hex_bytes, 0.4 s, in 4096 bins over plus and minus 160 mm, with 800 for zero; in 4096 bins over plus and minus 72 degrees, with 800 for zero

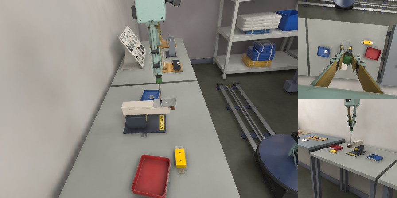R 4 260 564, 1 100 0, -11 1 -99, 30. Camera 570, -7 58 81, 99 11 0

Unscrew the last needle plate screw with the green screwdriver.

8067F57E67FB801B2FE06
